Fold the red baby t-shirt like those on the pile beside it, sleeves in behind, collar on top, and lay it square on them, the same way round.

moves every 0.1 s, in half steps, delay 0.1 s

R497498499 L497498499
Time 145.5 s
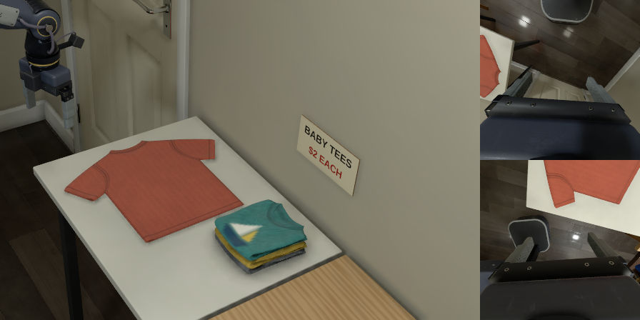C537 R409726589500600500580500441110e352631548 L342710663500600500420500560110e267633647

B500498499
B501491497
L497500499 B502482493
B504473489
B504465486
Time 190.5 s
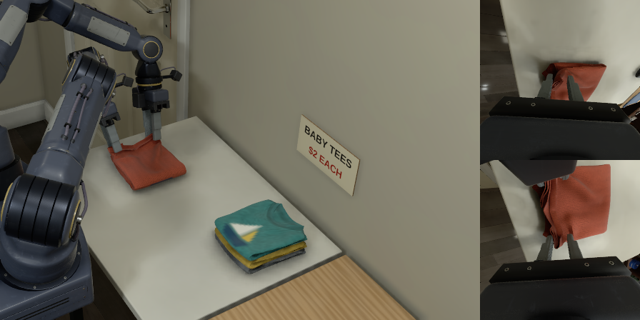C537 R436776632532592478547465419028e433694574 L459776646509592463558465427028e386685653

R484492522509498508500 L484490522510500505500
R485490519511498507503 L485488519510500505500
R488488514511500507500 L488488514511502507500
R492484509511500507500 L491486511511502507503
R498480501508500506500 L498480501508500506500
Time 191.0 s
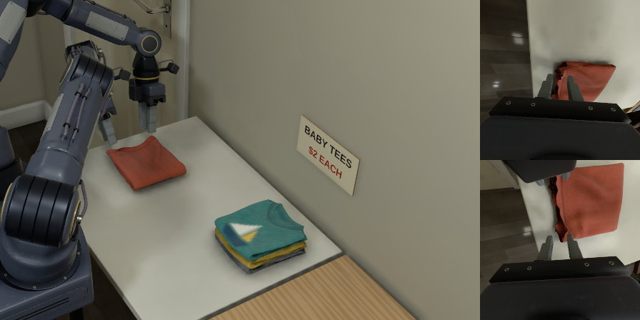C537 R433774638526596486549475417031e434691573 L455774652503596471559475423028e386680651

R503472495508500506503 L501472496508500506505
R505464490508498506500 L505464488508502506500
R508460485510498505500 L506462486508504506500
R509466481508500504500e537456478 L509466482508502504500
R510474480508500504500e536464480 L509474482508502504500e510486491
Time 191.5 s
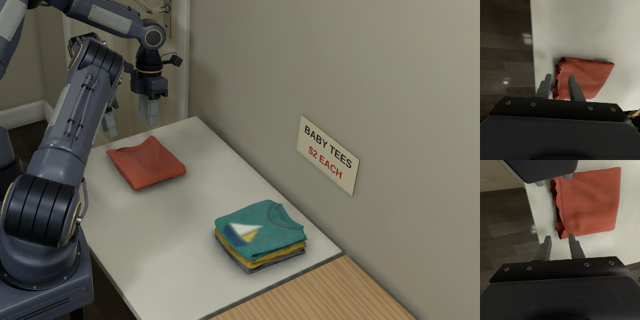C537 R434766636521598494551484415034e441679569 L456766650498598478559483421033e389673648

R507486487 L507484487
R502494493503500501503 L500494494503502501503
hold
L499498496500500500500
hold
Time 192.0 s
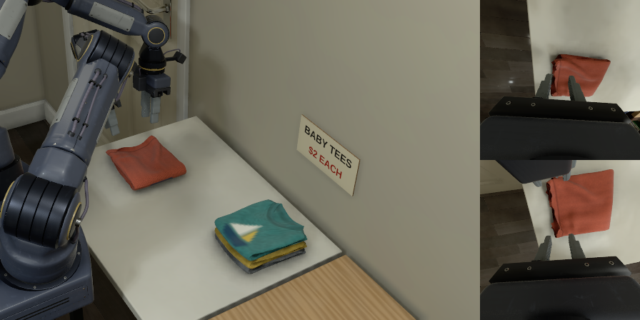C537 R435764634520598497551487415034e444676567 L457764648496598481558487420036e389672647

R499498498500500500503 L501498497
hold
hold
hold
R509498482503500501500 L507498483503500501503
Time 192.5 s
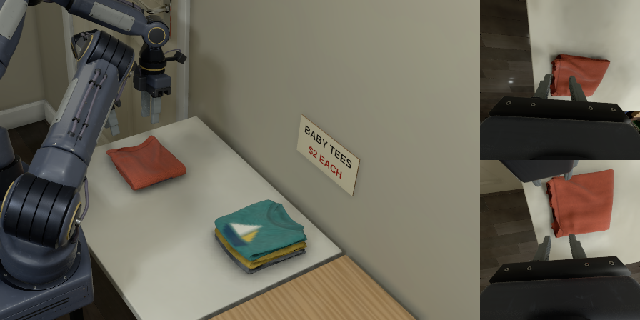C537 R435764634520598496551487415037e444676567 L457764648496598481559486420036e390672647

R519498467506498505504 L517498467506502505505
R531496452508498506500 L529498451508504504500
R535498445508498504506 L533498446508504504507
R536498442506498505500 L534498441508504504500
R538498440506498505503 L535498439508502504500
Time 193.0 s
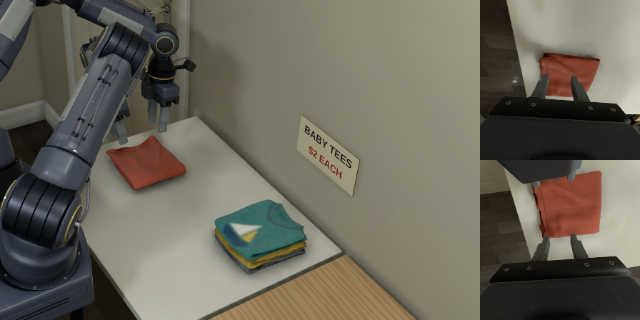C537 R442764623516599502553493416043e455665558 L464764637492599486557493418043e399671643

R536498442506500505500 L534498441508502504500
R531498446506500505500 L531498446508502504500
R527502454506498505500e539482463 L527502454506504505500
R525508461508498504500 L523508461506502505500
R521516466508500504500 L520516464508502504500
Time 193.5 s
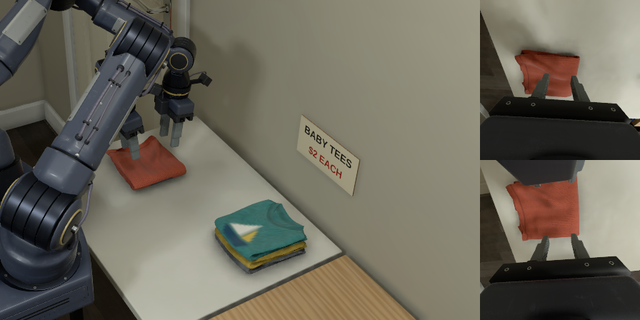C537 R451765610512599508554501416044e464658547 L472765624488599492555500417043e410671637

R519522467506500505500 L517522467508502504500
R518528469506500505500 L516528470506502505500
R517530474506500505500 L515528474506502505500
R510518484 L509518482
R504504492503500501500
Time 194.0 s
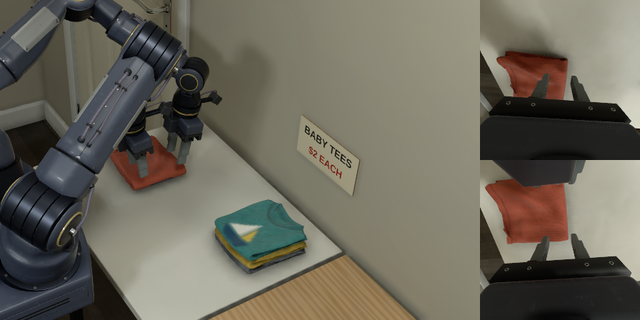C537 R455771604508599513554507416044e469658544 L476771618484599498554507416043e419674633

hold
hold
R499516498500498500500 L499516498
R501534497 L502534499502498499500
R501540497499498498500 L502538499
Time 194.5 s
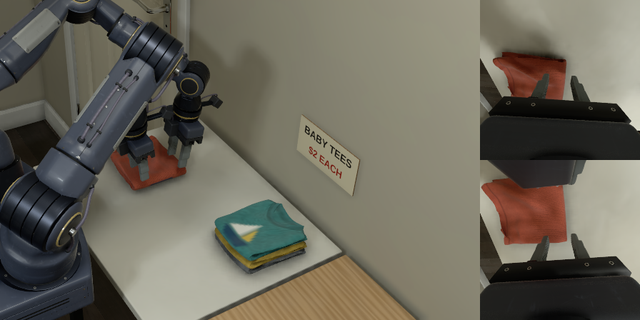C537 R455775604508599514555507417044e469660545 L476775618485599498554507416043e420676633

R499532498 L502532499500498500500
R499528498500498500500 L499528498
R499522498 L497524499
R501520497 L499518498
R499518498 L499516498
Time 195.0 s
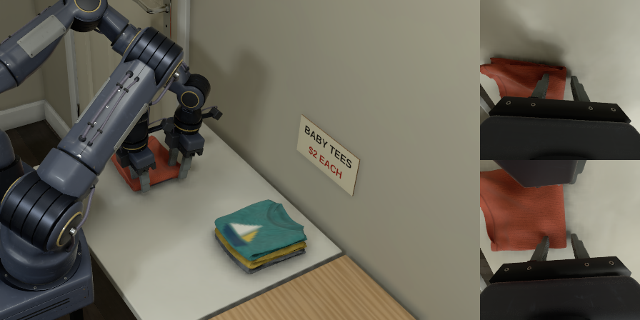C537 R456782603508599513556507417044e468664549 L477782618484599498555507417043e422681633

R499514498 L499514498
R499510498 L499512498
hold
hold
hold
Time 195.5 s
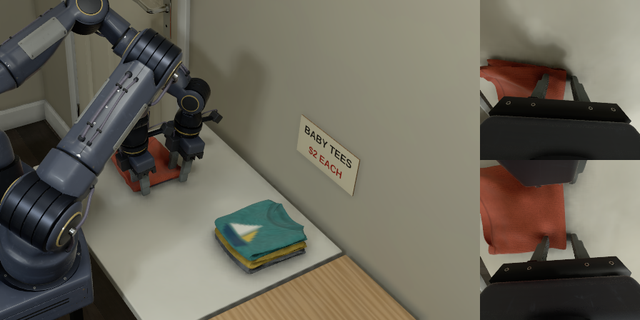C537 R456784604507599514556508417044e468665550 L477784617484599498555508417044e423682633

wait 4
R497506499497500499496 L498504501499500498496
R498504501497500499491 L496504501499500498492
R496504501 L496504501
R496504501499500498487 L495504504497500499487
R496504501
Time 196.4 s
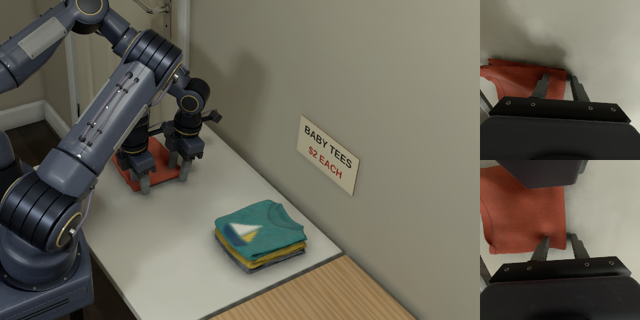C537 R455783605508599514556508417031e468665550 L476784618484599499555508417031e422681633

R497506499497500499493 L496504499497500499494
R497504499498500501500 L496506501
R497506497498500501496 L496506501500502500495
R497506499 L494506502
R497506499499500498494 L494506502500500500494
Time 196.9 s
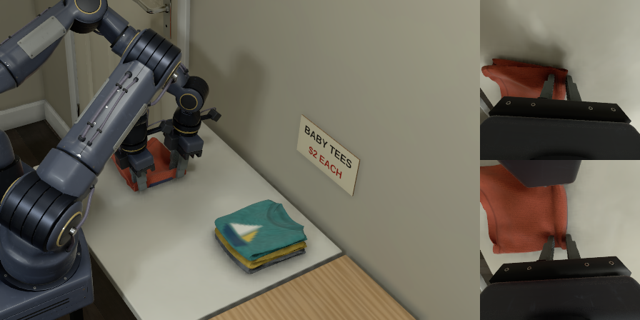C537 R455783605507599514556508417022e468665550 L476783619485599499555507417022e422681634

R496506499e504510505 L495506504
R496506499498500501494e506510505 L495506504498500501493
R496506501e504510505 L495506504e495512510
R498506501498500501495e499508504 L495506504500500500496
R498506501e499508504
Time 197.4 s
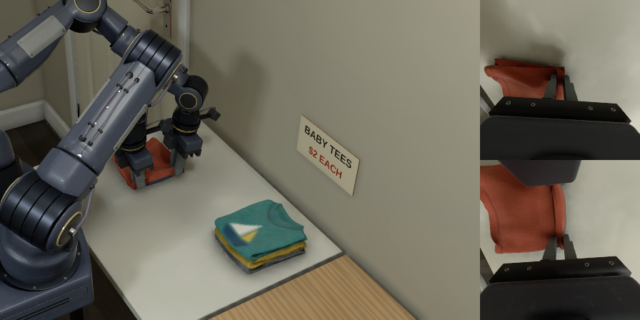C537 R454783606507599514556507417010e468666551 L475783620484599498555507417011e421682635

R497506499499500498496e499506504 L497506503500500500495
Re499506504
L496506501
hold
hold
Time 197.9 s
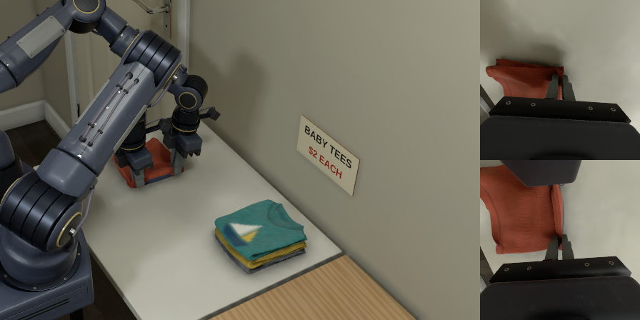C537 R454783606508599514556507417007e468666551 L475783620485599498555507417007e421682635

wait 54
R492492502 L492492507
R490476507 L489476512
R487470511 L489468512
R488468510 L490466509499500498500
R490468509 L490468509
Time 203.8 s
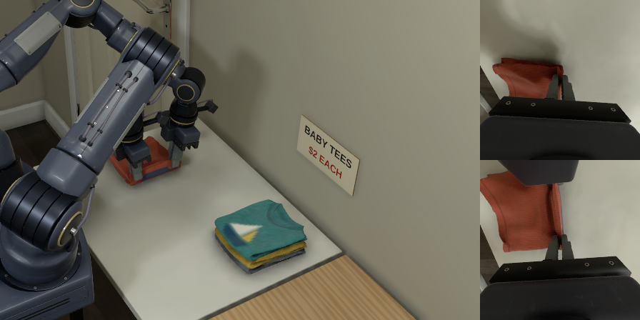C537 R452778609508599513556507417007e467664550 L473778623485599498555506417007e417678636

R492466509498500501500 L493466511
R494466506 L494466506
R495466504 L495464504
R495464504499500498500 L497464503497500499500
R497462503 L496462501
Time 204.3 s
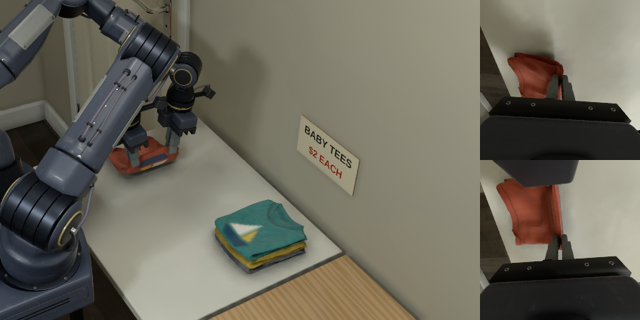C537 R451769611509599512556506417007e466660548 L472769625486599497555505417007e413673636

R498458501 L498460501
R499456498498500501500 L499456498499498498500
R501454496497498499500 L499454498
R501452496497498499500 L498450501497498499500
R501448497497496499500 L500448500497496499500
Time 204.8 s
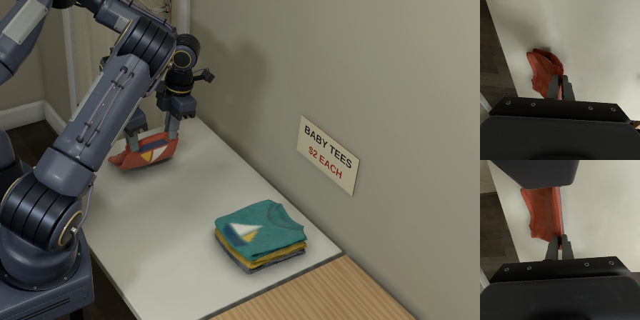C537 R451758611509599511557504418007e465655543 L472758625487599495556504417007e409667636

R501446497497496499500e505486482 L500446500497496499500
R501450497497496499500e505488484 L500448500497496499500
R503450497497496499500e502486485 L501450502497494499500
R503454497497494497500e498488486 L499454503497494499500
R503456497497492497500e498490488 L500458500497494499500
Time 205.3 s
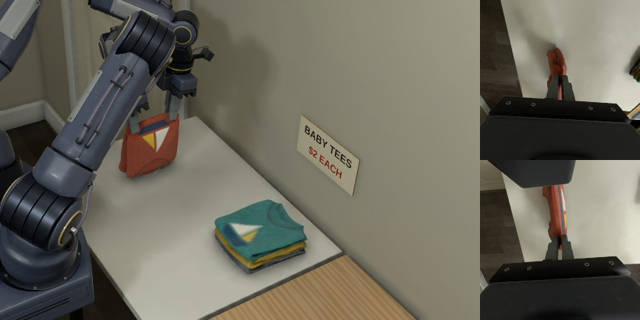C537 R451744611511599509560501420007e465650539 L472744626489599492560501420007e404661634

R506460492497492497500 L503460497497492497500
R512462486497488497500 L506460494497488497500
R522464476497484497500 L512462490497482497500
R527466473497482497500 L518466484497482497500
R521478479497488499500 L513478488497488499500
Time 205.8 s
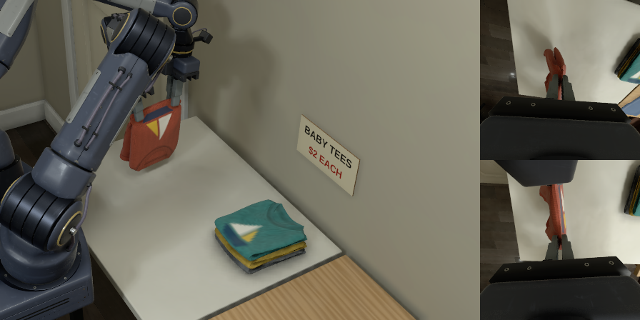C537 R456735607513599508569497428007e467647532 L474735625492599488569497427007e403658633

L504490492
R499498498 L499498498500498500500
hold
hold
hold
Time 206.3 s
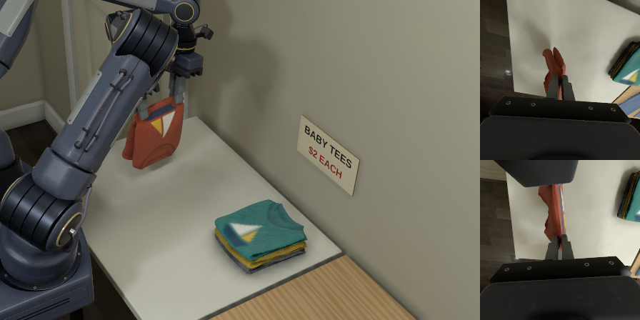C537 R457734606512599507571496429007e467646531 L475734624493599488570496429007e403658632

hold
hold
hold
hold
R499500496500498500500
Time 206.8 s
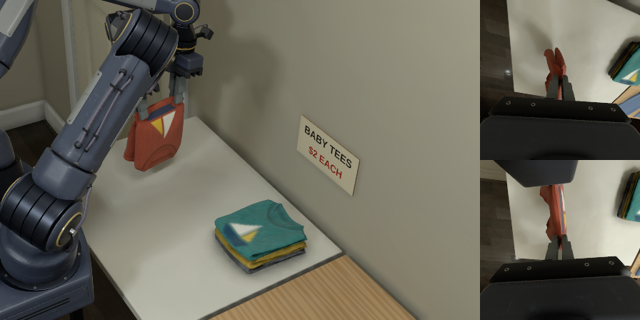C537 R457734606512599507571496429007e467646531 L475734624493599488570496429007e403658632

hold
hold
R499498498
hold
hold
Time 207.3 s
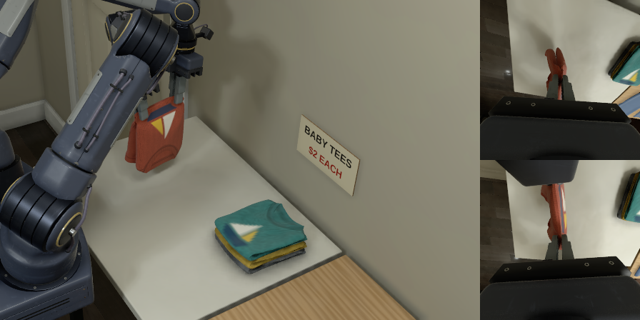C537 R457734606512599507571496430007e467646531 L475734624493599488570496429007e403658632

hold
hold
hold
hold
hold
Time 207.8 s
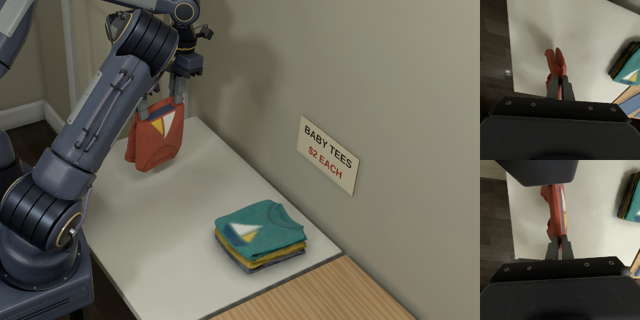C537 R457734606512599507571496430007e467646531 L475734624493599488570496429007e403658632

hold
hold
hold
hold
hold
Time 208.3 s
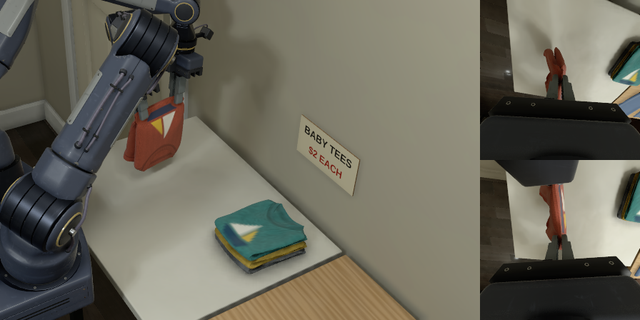C537 R457734606512599507571496430007e467646531 L475734624493599488570496429007e403658632

hold
hold
hold
hold
hold
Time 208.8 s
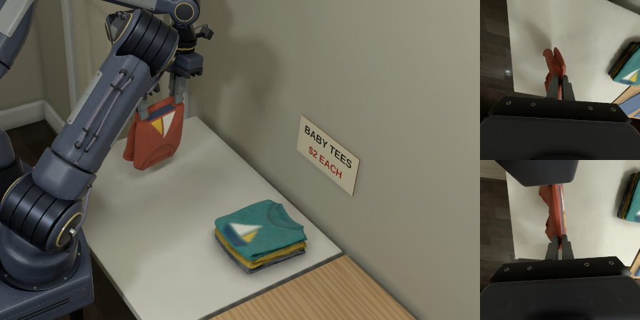C537 R457734606512599507571496430007e467646531 L475734624493599488570496429007e403658632

hold
hold
hold
hold
hold
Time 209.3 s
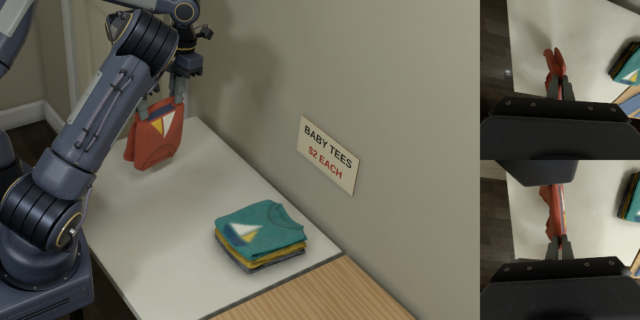C537 R457734606512599507571496430007e467646531 L475734624493599488570496429007e403658632

hold
R511488488499492498500 L506488492499492498500
R524476478499486496500 L514476485497484497500
R530472470497482497500 L519472481497482497500
R532474469497480497500 L521474481497482497500
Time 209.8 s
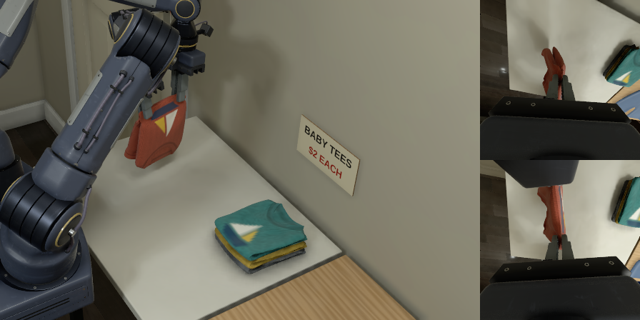C537 R462730602514599507578494437007e469645527 L478730621496599485577494437007e403657631

R537476470497480497500 L521476481497480497500
R538478469497480497500 L523478480499478496500
R538482469497480497500 L523482480498478494500
R540486468496478495500 L524486478496480495500
R544490467496478495500e520500464 L527490479496478495500
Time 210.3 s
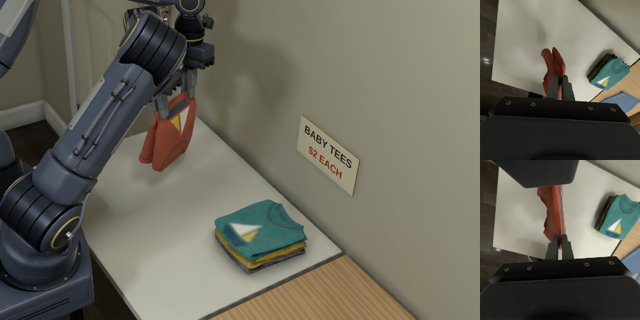C537 R471725595515599507587490452007e472642517 L484725617502599483586490451006e405655629

R550492465498476494500 L532492475498476494500
R554494464498476494500 L533492471498476494500
R555494462498476492500 L534494468498476492500
R561494460498474492500 L538494467498474492500
R563494459498472492500 L540494467498472492500
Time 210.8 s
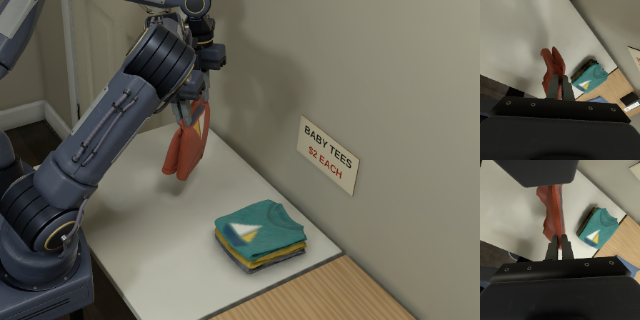C537 R486724586519598509595484472007e476641506 L493724610511598482595484472006e409655625

R566494458498472492500 L544494465498472492500
R567496460498472492500 L544496465500472492500
R568496462500474492500 L543496463500472492500
R568496462500474492500 L543494463500472492500
R566496464500474492500 L544494465500474492500
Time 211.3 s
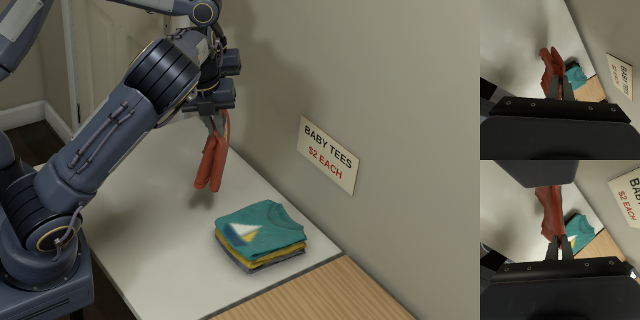C537 R504723576523596513597477497007e478641495 L505723601522596485597477497006e415654619

R567496466500474492500e515510462 L544496465501474491500
R562496470501476491500 L540498468501476491500
R560496471501476491500 L538498469501478491500
R557496476501478491500 L538498473500478494500e528510476
R552498479502480493500 L535498478500480494500
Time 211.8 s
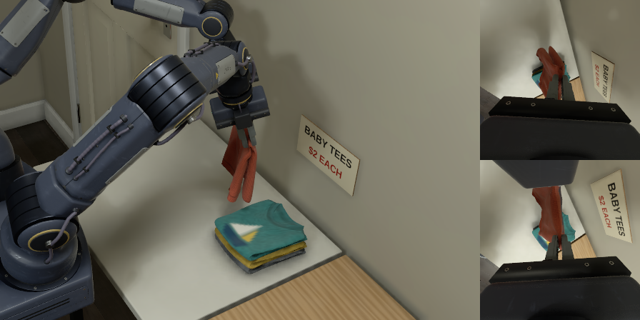C537 R521722568526595519594470518007e480643486 L516723593531595492594471517006e422654612

R549498482502482493500 L531498480502480493500
R545500484502482493500 L529498480502482493500
R544500486502482493500 L529498480502484493500
R543500489502484493500 L531500484502484493500
R543500489502484493500 L529502485502484493500
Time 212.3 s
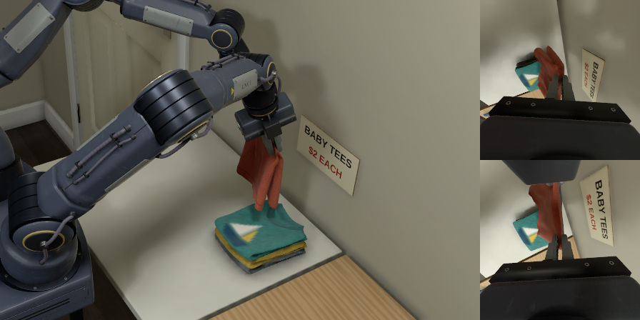C537 R534723564528593525588465532007e483647482 L525723588537593498588465532006e427656604

R541502489502486493500 L527502485504484492500
R539504490503486495500 L527502485504486492500
R537504492503486495500 L527502487502486493500
R538502494502486493500 L526504490503486495500
R536504495502488493500 L526504490503486495500
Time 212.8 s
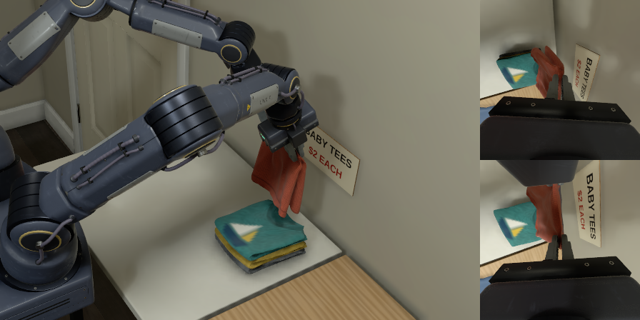C537 R546724561529590531580459544007e487651479 L534724584542591507581459543006e433658597

R534504496505488494500 L524504490503488495500
R532504496505490494500 L523506493504490492500
R531506499503490495500 L523506493504490492500
R527506500503490495500 L520506498503490495500
R515504502 L512502498
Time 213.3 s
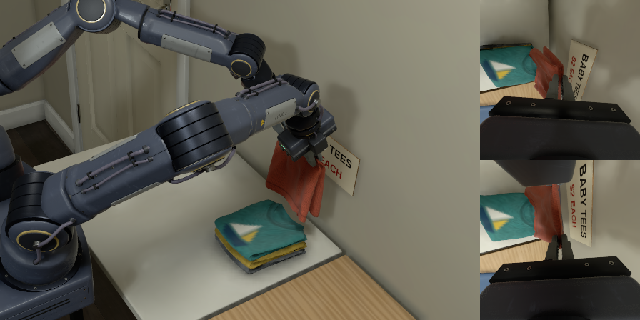C537 R554726560529589536575455549007e492657477 L540726582545588513575455549006e438662590

hold
hold
R496496501499500498500
R498498501
hold
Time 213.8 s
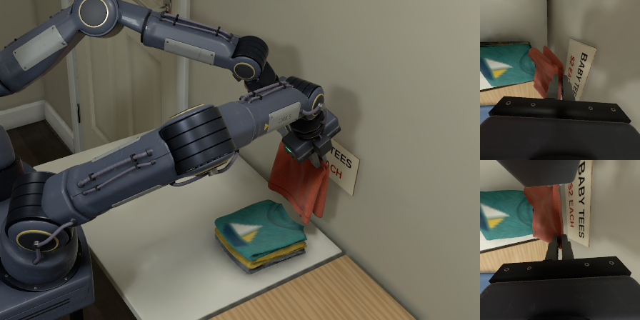C537 R555726561530588537574454550007e492657477 L541726582545588513574455549006e438662590

hold
R496498501 L497500503
R495498504 L495500504
hold
hold
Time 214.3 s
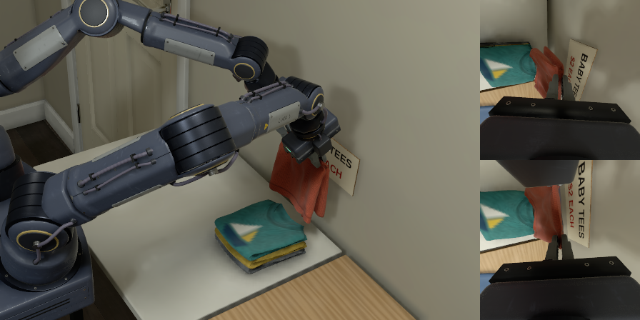C537 R555726561530588537574454550007e492657478 L541726582545588513574455549006e438662590

hold
hold
hold
L496498501
hold
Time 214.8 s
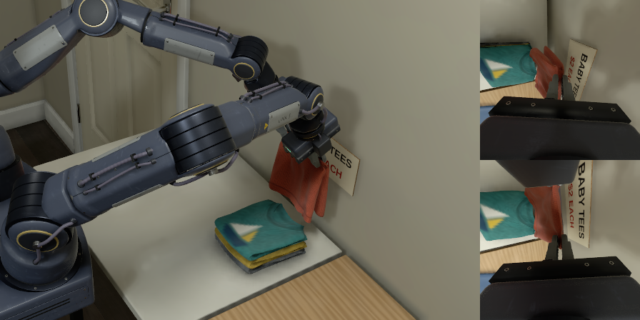C537 R555726561530588536574454550007e492657478 L541726582545588513574455549006e438662590

hold
hold
hold
hold
hold
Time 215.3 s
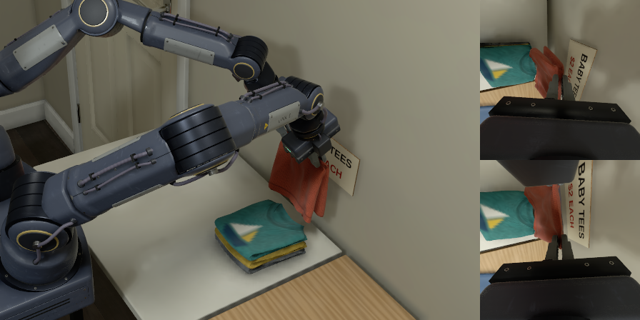C537 R555726561530588537574454550007e492657478 L541726582545588513574455549006e438662590

hold
hold
hold
hold
hold
